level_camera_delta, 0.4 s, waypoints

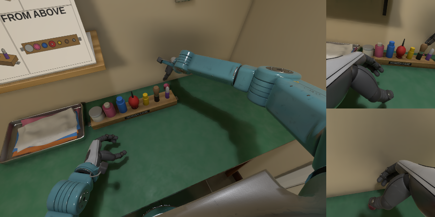R 16 506 602, -42 90 14, 27 -3 96, 43, tips 15 18 125, 21 76 126, 4 76 126. L -165 531 231, 58 67 47, 63 0 -78, 52, tips 15 -14 124, 21 -81 126, 4 -80 125. Base. Head -20 53. Camera 1365, 0 80 61, 100 0 0

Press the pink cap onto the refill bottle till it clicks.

R508543507500504499499t500500500i500499500m500499500 L500500500t500500500i500500500m500500500 B500500500
